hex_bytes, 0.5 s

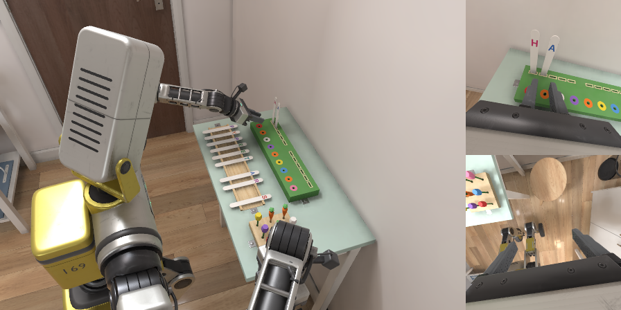R 92 686 268, 0 100 0, 37 0 -93, 110. L 108 846 1014, 79 56 26, 31 0 -95, 23. Base. Camera 947, 1 72 69, 100 -1 0

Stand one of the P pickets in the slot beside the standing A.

8008008008008008000006347E963A7F41DF7FFCA5800800800
